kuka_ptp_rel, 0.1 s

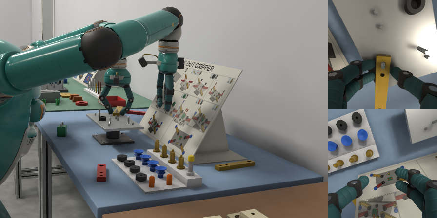R joints 126 66 -72 90 107 -102 -35, 539 -183 1007, 0 1 -100, 0 100 1, 42, tips 0 -30 146, 12 29 147, -12 29 147. L joints 134 58 -84 117 -71 85 -103, 416 68 935, 1 2 -100, -99 16 -1, 24, tips 0 21 145, 12 -20 146, -12 -20 146. Torso joints 368. Base. Camera 331 -1343 1217, 17 97 -19, 99 -16 5

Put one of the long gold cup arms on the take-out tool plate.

R: GRIP(42.1)
L: PTP_REL {A1 0.47, A2 0.69, A3 0.56, A4 -0.42, A5 0.85, A6 0.95, A7 -0.55}
L: GRIP(36.0)
L: SET_thumb({thumb_x 0.0, thumb_y 2.0, thumb_z 0.0})
L: SET_index({index_x 0.0, index_y -1.9, index_z 0.0})
L: SET_middle({middle_x 0.0, middle_y -2.4, middle_z 0.0})
